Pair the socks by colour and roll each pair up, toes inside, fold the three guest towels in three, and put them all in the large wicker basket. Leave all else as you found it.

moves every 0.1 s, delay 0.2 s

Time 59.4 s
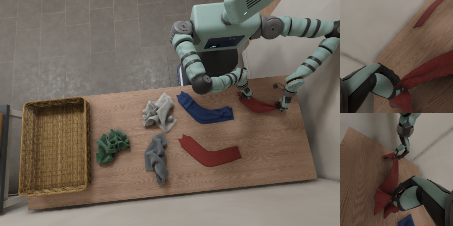C578 R612776338500600500575500434000t514538602i519548605m503544604e533695327 L666778321500600500490500599002t514466603i518451605m504452604e702703399

R482492480 L483488478496500501500
R479492477 L480489476497500501500
R478492474 L478490474496500501500
R476492472499499500500 L476491472495500501500
R474492471e472493500 L474491470495499501500
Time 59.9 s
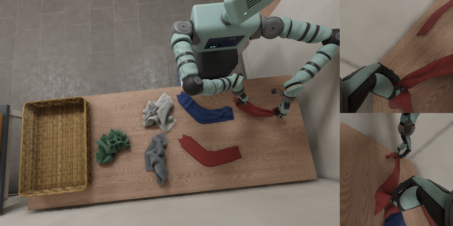C578 R603772327500600500576500435000t514538602i519548605m503544604e520692325 L658773308499600495490504599002t514466603i518451605m504452604e700709388

R473492470e474491502 L472491470495499501500e485512467
R473492469 L472492470495500501500
R473492469500499500500 L472492470495500501500
R472494470 L472494470495500501500
R473495470 L472495471495500501500
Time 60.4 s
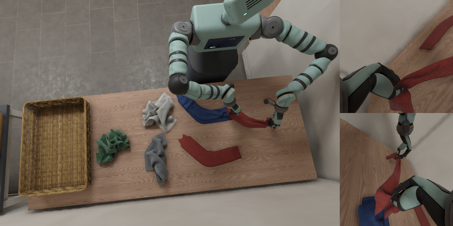C578 R589769309500600500577500436000t514538602i519548605m503544604e504688326 L643769291497599487489512599002t514466603i518451605m504452604e692715371

R474496472 L473496473495500501500
R474496474500499501500 L474497475495500501500
R474497475 L476498476495500502500
R474498475499499499500 L475499476495501502500
R472500474 L473499475495501502500
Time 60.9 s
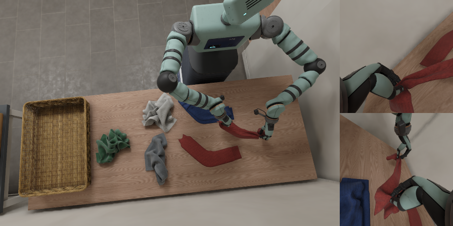C578 R575767293500600500578500437000t514538602i519548605m503544604e494687329 L628768274494598479488520597002t514466603i518451605m504452604e681722358

R470500472498500499500 L471500474495501502500
R468500471498499498500 L471500473495501502500e469507480
R467501471498499498500 L470500473495501503500e467506481
R467501471498499498500 L469501473494501503500e464508483
R467501472497499498500 L470501474494501503500
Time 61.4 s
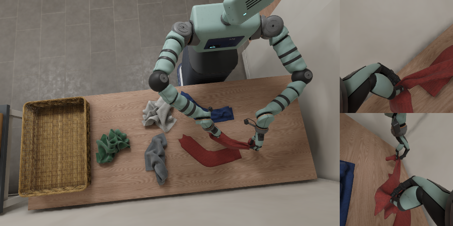C578 R559767276503600498578497438000t514538602i519548605m503544604e484693330 L613768259490595471489527596002t514466603i518451605m504452604e665726347

R468501473497499498500 L471502475495501503500
R469502475498499498500 L472502476495501502500
R471502476498499498500 L474502477495501502500
R475502478497500498500i497476488 L477502480495501502500
R478502482497500498500 L479502483496501502500
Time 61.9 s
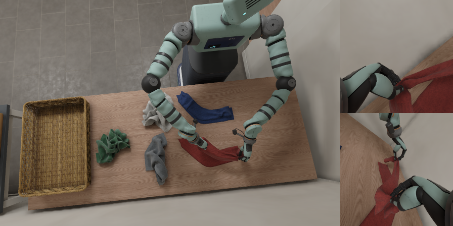C578 R541769260507600495579491439000t514538602i519548605m503544604e476707332 L596770243485592464489535593002t514466603i518451605m504452604e644729340

R481503486498500498500t504529482 L483502487497501502500
R485503489m501491495 L487502491497500502500
R490503494499500500500 L492503495
R495504498i497476487 L495504499
R498507504500500501500 L497507505501500500500
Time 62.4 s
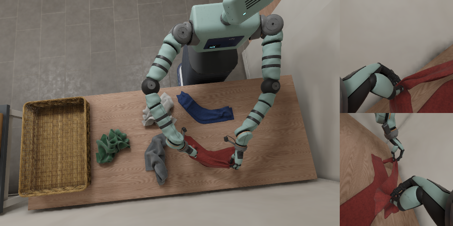C578 R530771251511599492579487440000t513538602i519548606m502544604e476715332 L586772234481589459489540591002t514466603i518451605m504452604e627730338

R499510509501500502500 L499510510502499499500
R499512512502500503500e500500500 L499512513504498499500
R500513514502500503500 L500514515505498499500
R500512512502500503500 L500512514505499499500
R500510510502500503500 L501509511505499499500
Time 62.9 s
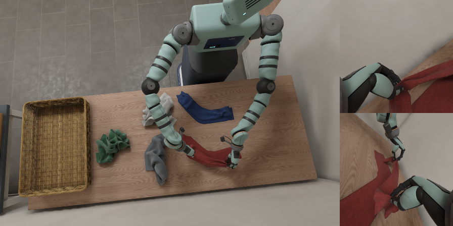C578 R528778254508600494579490440000t513538602i518548606m501543603e475715333 L584779237483591463488536593002t514466603i518451605m504452604e627733339

R502509510502500502500 L501509510505498499500
R502508509502500502500 L502508510505498499500
R502507508502500502500 L503507509505498500500
R504506508501500502500 L503506508504498500500
R505505508501500502500 L503505508504498500500e498499499
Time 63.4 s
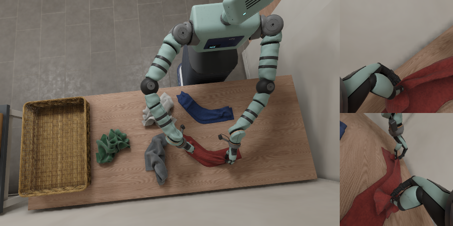C578 R528784259503600498579496439000t513538602i518548606m501543603e474716333 L584785242486595471485527595002t514466603i518451605m504452604e627735340

R504505507501500502500 L504504507505498500500
R504503506 L504502506504498500500
R503501504501500501500 L503501505502499500500
R502500503
hold
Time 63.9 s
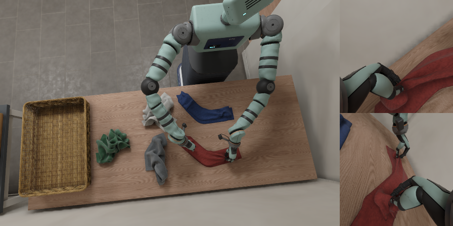C578 R530788262501600500580499439000t513538602i518548606m501543603e475715332 L586789245487597478482519596002t514466603i518452605m504452604e628735339

L502498502
hold
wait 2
L502498503
R502497502
L502498503
